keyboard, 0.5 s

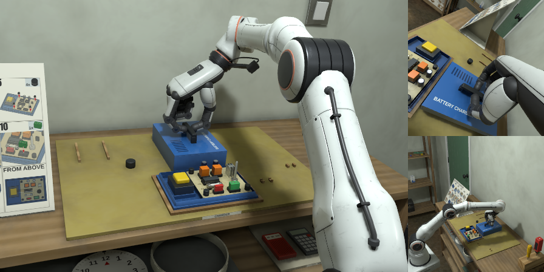R -6 421 957, 0 100 0, -95 0 -32, 0, tips 25 49 154, 27 79 156, 9 61 97, -14 57 87, -30 57 78. Base. Camera 1310, 4 41 91, 100 -9 0

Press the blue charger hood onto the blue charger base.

> r5 s1 middle 0 1 -5 ring -1 1 -5 little -1 2 -5
